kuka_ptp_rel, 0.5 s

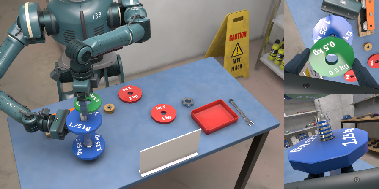R joints 48 43 -60 92 -28 31 -93, 531 -42 168, 29 96 1, 96 -30 2, 27. L joints 109 -3 -89 48 -76 103 -52, 535 -24 295, 0 1 -100, -97 25 1, 92. Torso joints 409. Base. Camera 1318 -3 1056, -71 15 -69, 21 98 0

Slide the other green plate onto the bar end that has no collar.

R: PTP_REL {A1 1.60, A2 -3.82, A3 -1.01, A4 -3.20, A5 -1.00, A6 1.31, A7 0.25}
R: GRIP(7.8)
L: PTP_REL {A1 -0.06, A2 0.14, A3 0.00, A4 0.02, A5 0.00, A6 -0.03, A7 -0.11}
L: GRIP(71.0)
SET_base({forward -3.4, left 1.0, turn_left -2.47})
